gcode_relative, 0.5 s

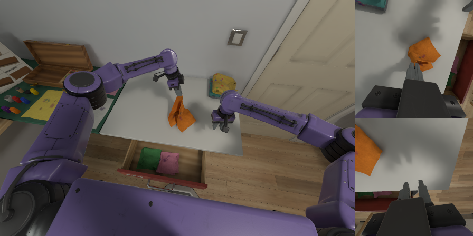R 484 -149 911, 0 0 -100, 15 -99 0, 25. L 627 76 976, -1 -26 -97, -100 0 1, 2. Base. Head 9 57. Camera 119 11 1520, 53 8 -84, 15 -99 0

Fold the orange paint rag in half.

T1 G91 G1 X-1.8 Y6.3 Z-0.3 A-0.1 B0.1 C-1.1 S25.5
T2 G91 G1 X9.9 Y4.8 Z-10.3 A0.0 B0.0 C0.0 S4.7
